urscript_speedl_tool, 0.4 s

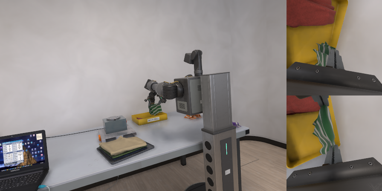R 157 362 2035, -46 70 55, -26 -69 67, 3. L 35 361 1989, -25 72 65, -26 -69 67, 2. Base. Camera 545, -1 12 99, 99 11 0

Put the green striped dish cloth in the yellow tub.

speedl(in_tool([-0.026, -0.012, 0.111, -0.28, 0.00, -0.07]), a=5) # right
rq_move(255) # right
speedl(in_tool([0.001, -0.012, 0.115, -0.29, 0.00, 0.00]), a=5) # left
rq_move(255) # left
set_base([0.000, 0.000, 0.000])
